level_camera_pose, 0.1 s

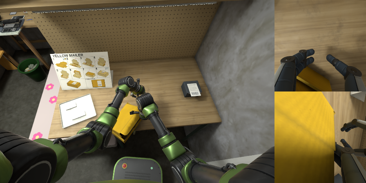R 32 858 366, -7 87 49, -14 -49 86, 5, tips 0 -9 143, 12 12 145, -12 14 146. L 10 885 498, 2 98 21, 99 0 -10, 30, tips 0 24 145, 12 -23 147, -12 -23 147. Base. Camera 974, 0 86 52, 100 0 0
R508715342493587549486451586005t500500500i500500500m500500500 L502721375502598521599500490030t500500500i500500500m500500500 B500500500

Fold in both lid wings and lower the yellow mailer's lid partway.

R505717341493587548487451586014t500493502i500505502m500501500
